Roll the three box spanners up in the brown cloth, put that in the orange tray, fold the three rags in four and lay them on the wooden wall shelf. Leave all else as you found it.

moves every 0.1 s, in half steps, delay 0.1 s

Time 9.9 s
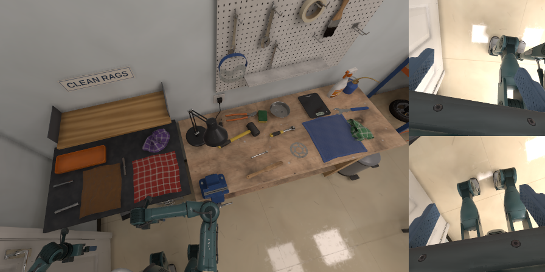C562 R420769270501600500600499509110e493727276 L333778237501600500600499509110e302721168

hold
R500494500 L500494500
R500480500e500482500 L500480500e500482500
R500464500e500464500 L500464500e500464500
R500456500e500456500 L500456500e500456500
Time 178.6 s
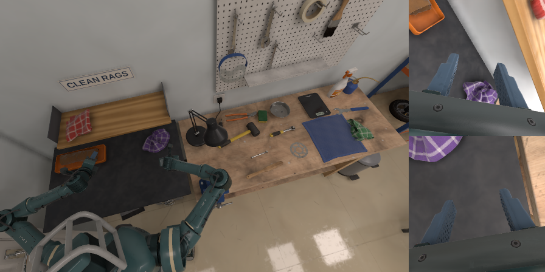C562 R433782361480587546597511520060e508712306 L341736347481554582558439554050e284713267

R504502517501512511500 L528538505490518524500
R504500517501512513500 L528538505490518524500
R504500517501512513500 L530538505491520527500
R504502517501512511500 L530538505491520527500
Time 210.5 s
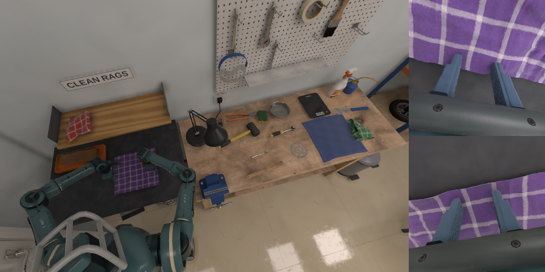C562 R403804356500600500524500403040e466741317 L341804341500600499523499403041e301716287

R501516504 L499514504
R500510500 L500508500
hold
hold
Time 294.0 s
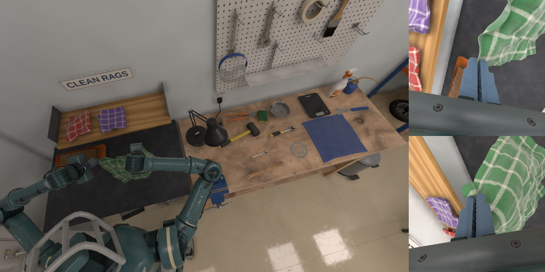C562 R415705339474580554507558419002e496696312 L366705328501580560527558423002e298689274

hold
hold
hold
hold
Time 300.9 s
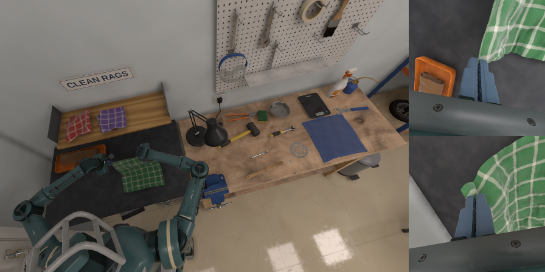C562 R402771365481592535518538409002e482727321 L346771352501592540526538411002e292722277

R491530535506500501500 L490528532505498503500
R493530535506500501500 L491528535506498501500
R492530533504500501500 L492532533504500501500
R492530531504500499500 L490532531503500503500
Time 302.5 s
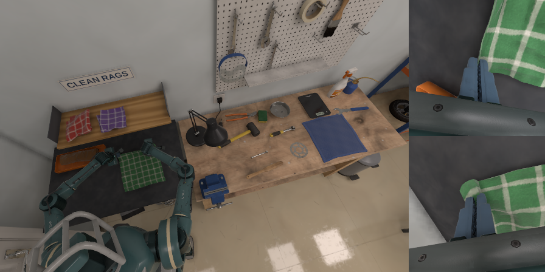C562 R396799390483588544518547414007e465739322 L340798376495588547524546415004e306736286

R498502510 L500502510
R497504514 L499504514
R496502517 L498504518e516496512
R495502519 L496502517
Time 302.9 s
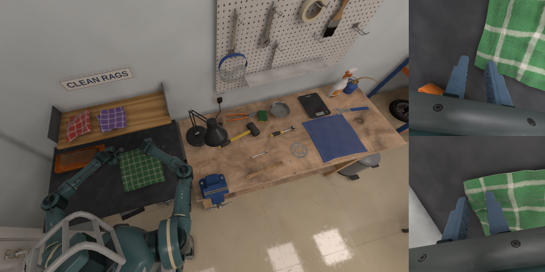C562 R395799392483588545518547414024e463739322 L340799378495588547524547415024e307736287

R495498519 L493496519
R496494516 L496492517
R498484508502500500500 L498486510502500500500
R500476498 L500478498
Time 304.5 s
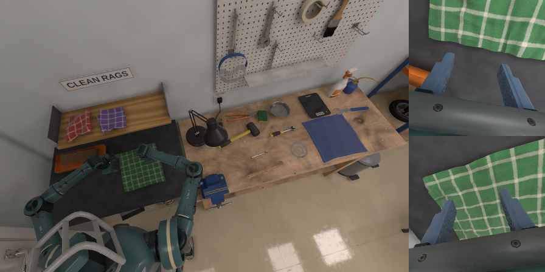C562 R403785364490597521522523405060e476731322 L346785350499597523524522405060e297727281

L503502486
R501500496498500500500 L501500496498500500500
hold
hold
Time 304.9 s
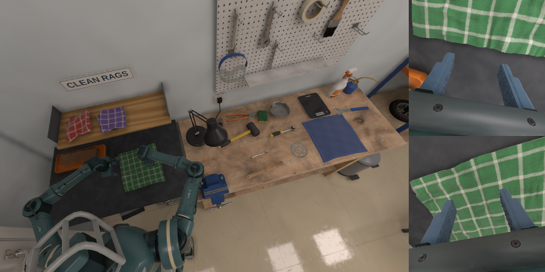C562 R404785360491598516523518404060e478731322 L347785346500598518524518405060e296727280

R501506502498498500480 L501506502498500500480
R503512505495498497500 L505514503494498500500
R504524509491496494500 L509524504490496500500
R507532514489494493500 L513532505487494501500
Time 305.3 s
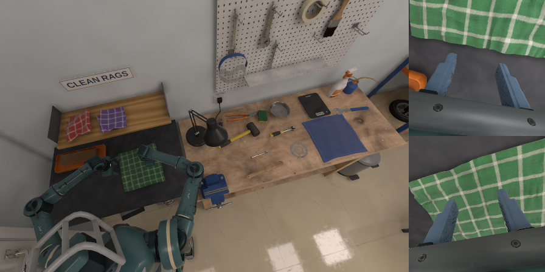C562 R404787360493599514524515404046e476731322 L348787346500599515525515404045e298729282

R509536515489494493500 L515538506485494500500
R509538513489494493500 L515540506485494500500
R508540510489494493500 L511540505487494501500
R506542510491494494500 L509540504490496500500
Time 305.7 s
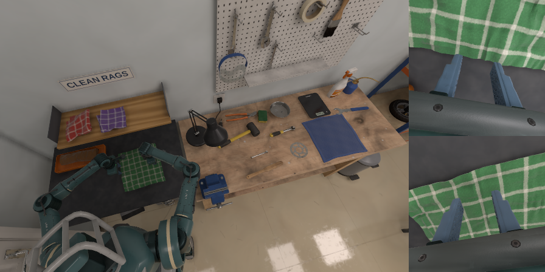C562 R406794363497600506528506404040e472734322 L351794347500600506529505404040e304732286

R506542508495496497500 L506540501494496499500e518512511
R503540505497498497500 L504538501
R501530502499498498500 L502528500500498500500
R500518500 L500518500
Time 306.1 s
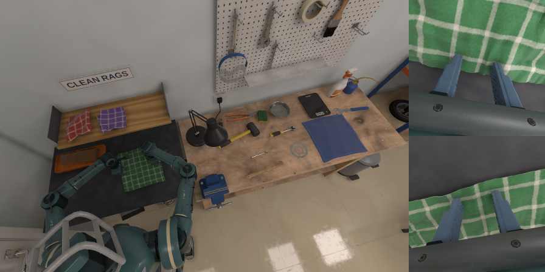C562 R407803365500600500532500405040e467737322 L352803348500600500532500405040e308735288

R502508500 L500508500
hold
hold
hold
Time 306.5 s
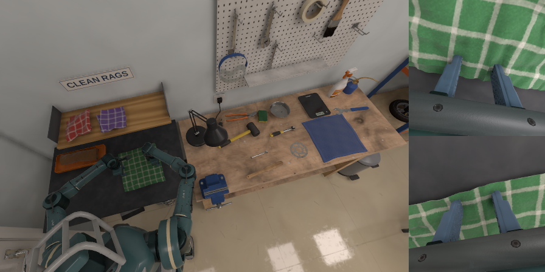C562 R407806365500600500532500405040e467739322 L353805348500600500532500405040e309736288

hold
R500504500 L500502500
L500504500
R500506500 L500506500
hold
hold
R500508500500500500493 L500508500498500500494
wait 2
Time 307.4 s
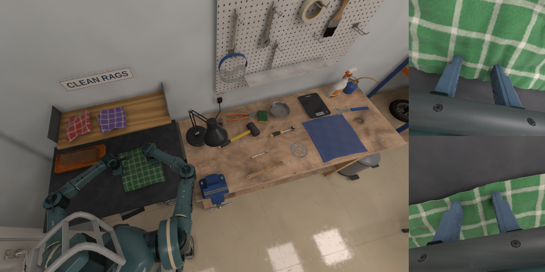C562 R407806365500600500532500405035e467739322 L353805348500600500532500405035e309736288

hold
R500508502500500502494 L500508502500500500494
hold
R501506502500500500500
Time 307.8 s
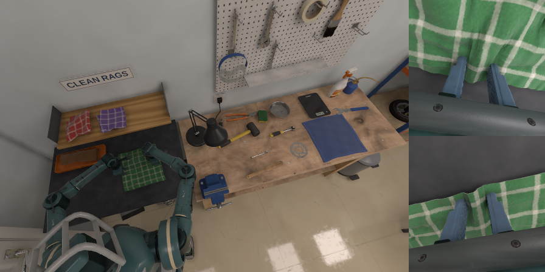C562 R407806365500600500532500405027e467739322 L353805348500600500532500405028e309736288

hold
R500508502500500500494 L500508500500500500493
hold
hold
hold
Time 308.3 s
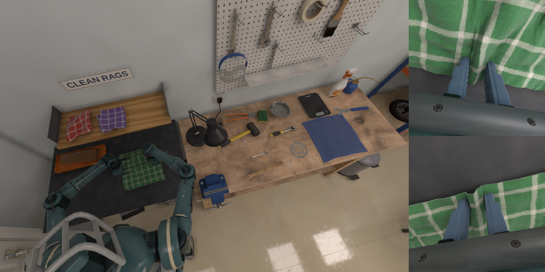C562 R407806365500600500532500405022e467739322 L353805348500600500532500405022e309736288

R500508500500500500494 L498508500500500500494
hold
hold
hold
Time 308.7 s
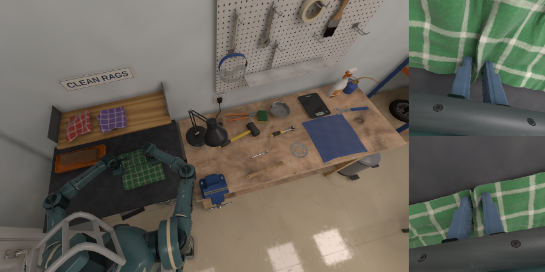C562 R407806365500600500532500405016e467739322 L353805348501600500532500405016e309736288

R500506500500500500492 L498508500498500501492
R500506500500500500492 L498508500498500501492
R502508500
R502508500500500500495 L498508500500500500495
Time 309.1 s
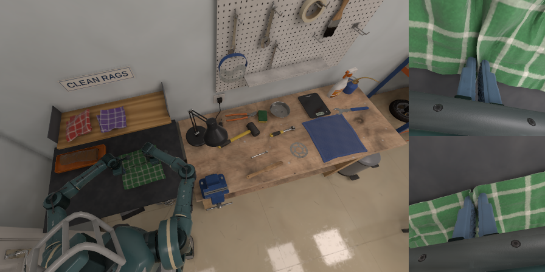C562 R407806365500600500532500405006e467739322 L353805348500600500532500405006e309736288

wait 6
L500510500
hold
hold
R500502500500500500500 L498502501502502500500
R500494502504500501500 L498494501504502501500
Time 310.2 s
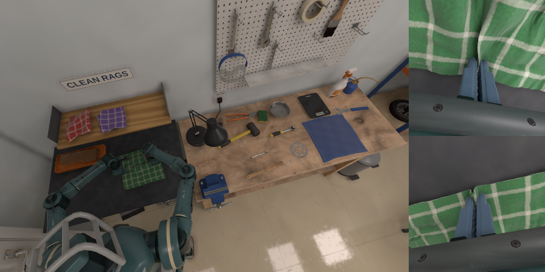C562 R407806365500600501532501405002e467739322 L353805348500600500532500405003e309736288

R500478502508500502500 L497480503508500502500
R498462500512502503500 L497464503512500503500
R498456501514502503500 L495456505514502503500
R497456503514502503500 L495456505513504505500
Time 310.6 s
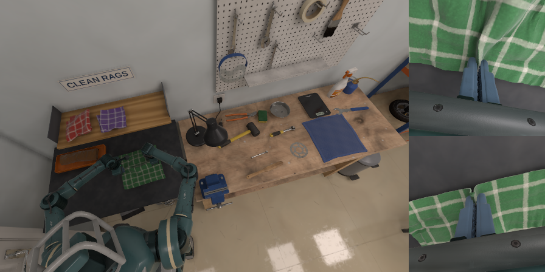C562 R407801365499600506531506405002e470737322 L352801348499600506532506405003e306734287

R497456505513502505500 L492458508515502506500
R495458505513502505500 L493458511516502504500
R494456509514502503500 L491456512514504503500
R491456510514502503500 L491458512514504503500
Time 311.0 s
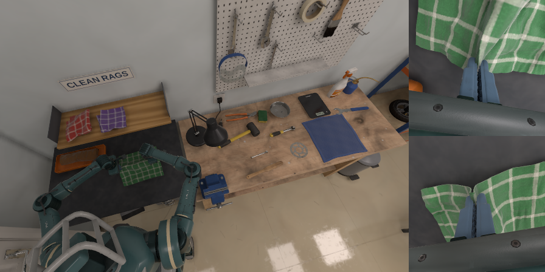C562 R406792366496599516530517406002e474732322 L351792350496598517529518406003e302730285

R491458510513504505500 L490458514513502505500
R491458510513504505500 L490458514513502505500e491474496
R493458513516504504500 L490458516516504504500
R493458513516504504500 L489458518516504504500
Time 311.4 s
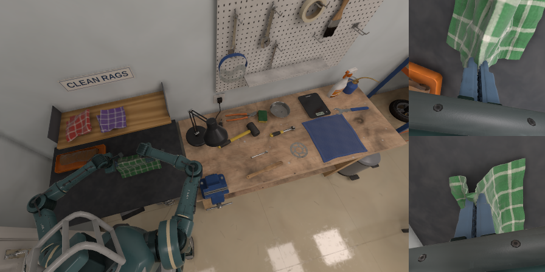C562 R404782368493596526527527408002e476729322 L349782353493596527526528408003e300725284

R490462514515504506500 L489460520515504506500
R490464514513504505500 L489464520515504506500
R493472513511502505500 L492472515512504503500
R494484507508502502500 L496482509508502502500
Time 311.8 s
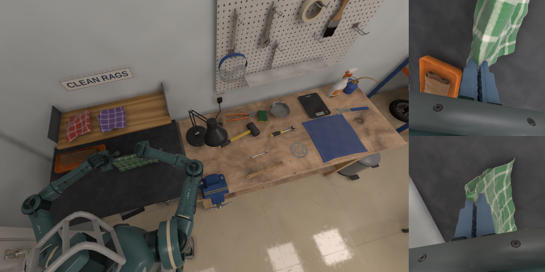C562 R402774371491592537523538411002e477725323 L346773357490592538523539411003e298721283

R497492503
hold
hold
hold
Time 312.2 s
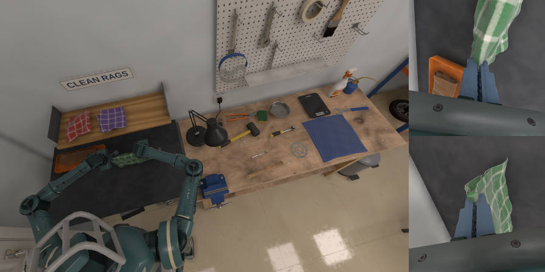C562 R402771372491591540522541412002e477724323 L346771358490591541521542412003e298721282

L498500500
hold
hold
hold
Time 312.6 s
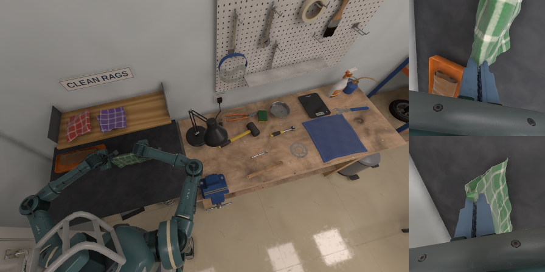C562 R402771372490591540522541412002e477724323 L345771358490591541521542412003e298721282

hold
hold
hold
hold
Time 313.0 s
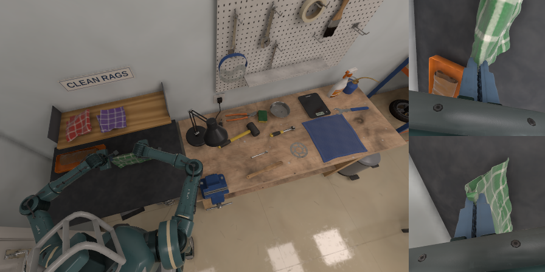C562 R402771372490591540522541412002e477724323 L345771358490591541521542412003e298721282

hold
hold
hold
hold
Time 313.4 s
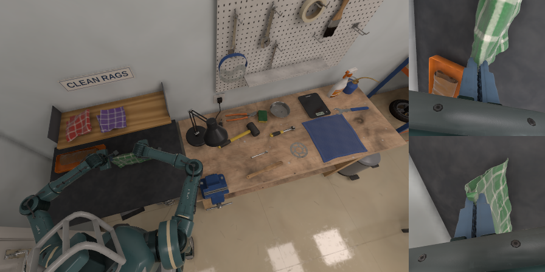C562 R402771372490591540522541412002e477724323 L345771358490591541521542412003e298721282

hold
R501504496502500500500 L501502496502500500500
R503506488505500503500 L502506490504500501500
R505510479509500504500 L505510481508500502500
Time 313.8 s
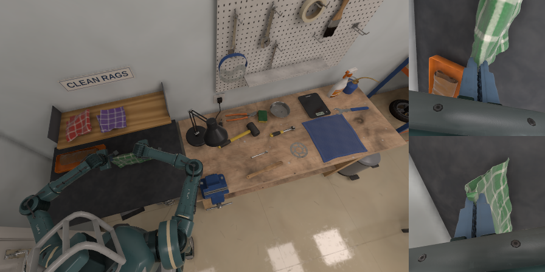C562 R402772372490591541522542412002e477725323 L345771358490590541522543412003e297721282

R509514473512500503500 L507512473510500502500
R508518469512500503500 L508514469510500502500
R508518467510500502500 L508516467510500502500
R509518465508500502500 L511518466510500502500
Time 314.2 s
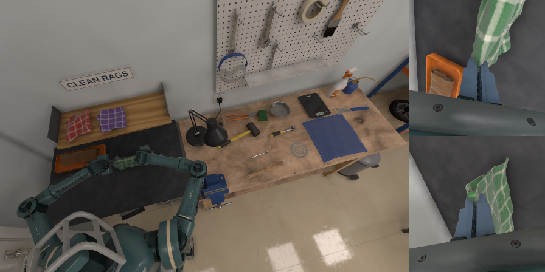C562 R403775366488587548521549416002e482727321 L347774352488587547521549415003e294723279

R509518465508500502500 L509518465508500502500
R509518465506500501500 L509518465505500503500
R510518468506500501500 L508518467505500503500e492502492
R508520467506500501500 L508520467506500501500
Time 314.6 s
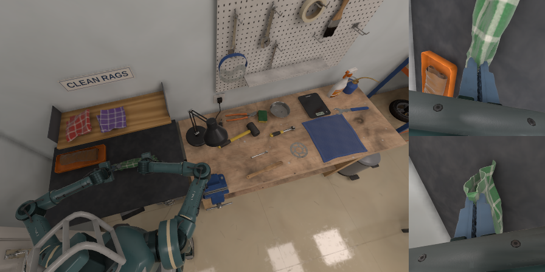C562 R405778359487584553520554419002e486730319 L348778345487584552520554418003e292725276

R508522467504500501500 L508520467506500501500
R508524467504500501500 L508524467504500501500
R508524469504500501500 L508524469504500501500
R508524469504500501500 L508526469504500501500
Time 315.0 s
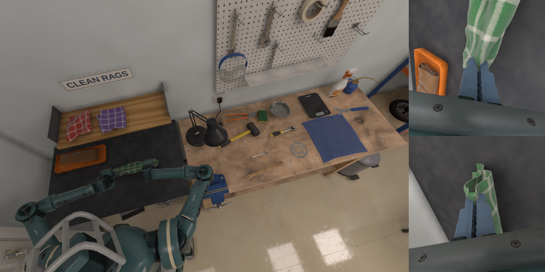C562 R407783351486582556520558421002e489733318 L350782337486582556519557421003e291727275

R508526469504500501500 L508526469504500501500
R508528469 L507526471
R507528471 L507528471502500500500
R507530471 L507530471
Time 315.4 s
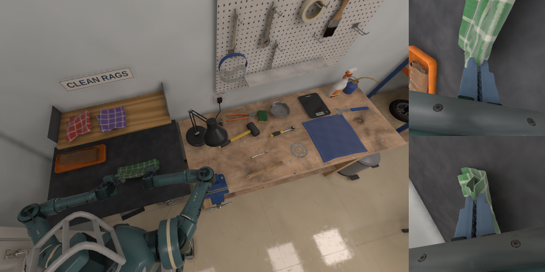C562 R408789345485580558519560422002e491737316 L352788331485580558519559422003e290731273

R507530471 L507530471
R507530473 L509530471
R507530473 L509528471
R507528471e501514494 L507528471
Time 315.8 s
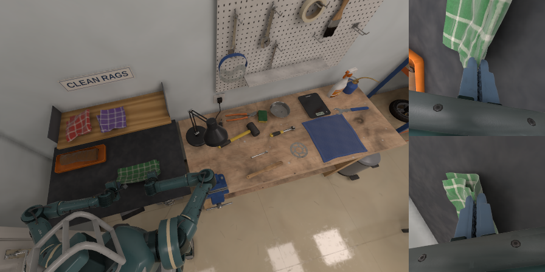C562 R410795338485580558519560422002e492741315 L353795324485580558519560422003e290736272

R508528469e501514494 L507528471
R507526471e501514494 L507526471
R507524473 L507524473
R505516479 L505516479
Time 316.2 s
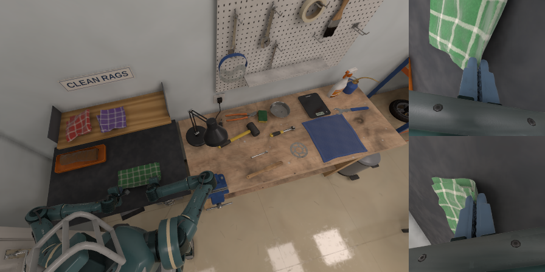C562 R412802331485580558519560422002e492745313 L355801317485580558519560422003e291741271

R503510486 L504510484
R502504492 L502504492
hold
hold
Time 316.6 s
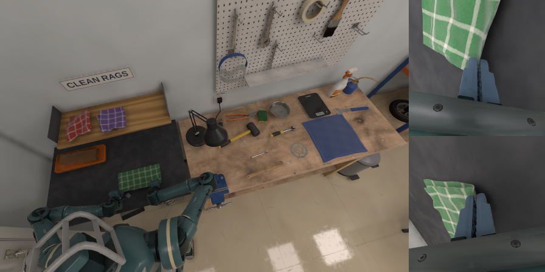C562 R413804328485580558519560422002e492746313 L356803314485580558519560422003e292742271

hold
R499496506500500500514 L499496506500500500514
R498492510 L498492510
R498494508 L498494508
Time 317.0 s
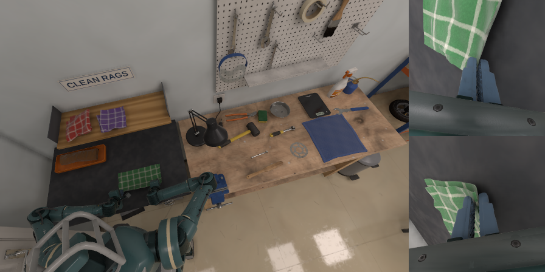C562 R412803329485580558519560422013e492746313 L356803315485580558519560422008e292742271

hold
R501500496 L501500494
R503498488 L503498486
R506498477 L506498477e500498502
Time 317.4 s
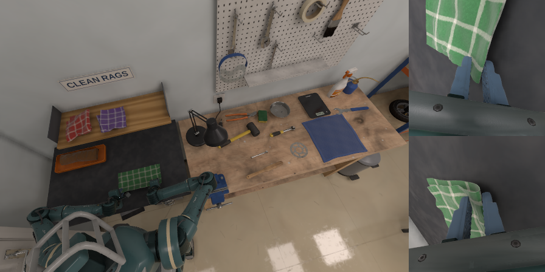C562 R412803329485580558519560422016e492745313 L356802315485580558519560422017e291742271

R508498469 L505498470
R506498475 L506496475
R504496484 L504498483
R502492490499498498500 L502498492
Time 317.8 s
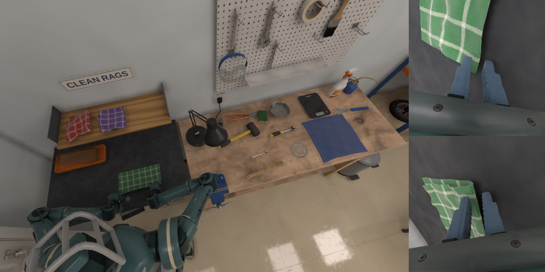C562 R414802324485580558519560422016e493747312 L357801309485580558519560422017e292742271

R499486496495494495500 L500496498498500500500
R494474500490488491500 L498490500497500497500
R490468500485484486500 L494484499495498497500
R485472500485480484500 L491480496495498497500
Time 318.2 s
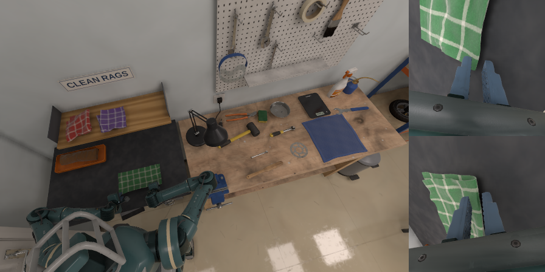C562 R413798323486584553527554421016e492744313 L357800309486581556520558421017e291741271

R480480505489476485536 L488480497493498496540
R480486507491472487500 L486480499493496496540
R477490509491472487500 L484480498493496496540
R475494508493472488500 L480482499495496497534
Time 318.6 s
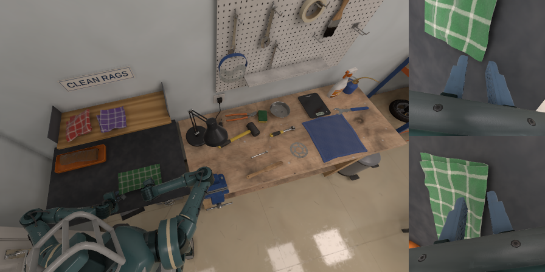C562 R409794324487590542547543423033e489737317 L354795308487584552523553419031e288738268

R475494508493472488500 L475482500495496495500
R478492507493472488500 L473486500495496495500
R478492507493472488500 L473486500497496497500
R478492507493470488500 L473488500497496497500
